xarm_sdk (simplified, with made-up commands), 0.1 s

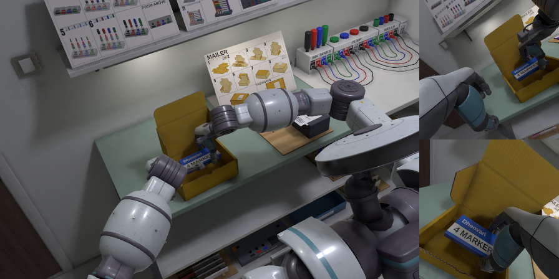R 777 134 909, 1 0 -100, 100 7 1, 66, tips 22 14 153, 30 101 155, 6 101 154. L 621 362 995, 16 1 -99, -98 -5 -16, 59, tips 22 -18 153, 30 -98 155, 6 -98 155. Base. Camera -228 524 1879, 71 -29 -64, -46 -88 -11
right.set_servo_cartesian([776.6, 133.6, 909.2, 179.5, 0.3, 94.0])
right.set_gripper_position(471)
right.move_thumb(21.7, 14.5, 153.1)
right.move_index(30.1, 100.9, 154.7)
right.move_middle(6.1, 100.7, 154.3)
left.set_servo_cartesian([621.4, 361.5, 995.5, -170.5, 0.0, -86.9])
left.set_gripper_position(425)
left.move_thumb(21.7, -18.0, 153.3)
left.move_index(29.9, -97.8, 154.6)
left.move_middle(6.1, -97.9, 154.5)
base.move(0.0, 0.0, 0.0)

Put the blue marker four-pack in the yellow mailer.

right.set_servo_cartesian([782.8, 133.6, 870.2, 179.0, 0.3, 93.5])
right.set_gripper_position(365)
right.move_thumb(22.3, 33.5, 151.2)
right.move_index(29.9, 89.5, 153.8)
right.move_middle(6.1, 94.1, 153.3)
left.set_servo_cartesian([621.6, 361.5, 995.3, -170.6, 0.0, -86.9])
left.set_gripper_position(427)
left.move_thumb(21.4, -17.1, 153.4)
left.move_index(29.9, -97.3, 154.9)
left.move_middle(5.6, -98.3, 154.6)
